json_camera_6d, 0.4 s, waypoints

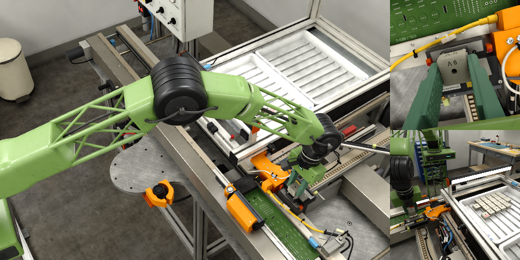R 314 189 1429, -17 74 65, -55 -62 56, 31. Base. Camera 1380, 0 -67 -74
{"arm": {"position": [0.314, 0.189, 1.429], "rotation": [-0.816, 0.265, -0.513, -0.552, -0.620, 0.558], "gripper": 0.031}, "base": [0.000, 0.000, 0.000]}

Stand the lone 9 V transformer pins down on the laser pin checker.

{"arm": {"position": [0.314, 0.197, 1.438], "rotation": [-0.816, 0.266, -0.513, -0.552, -0.620, 0.558], "gripper": 0.022}, "base": [0.000, 0.000, 0.000]}
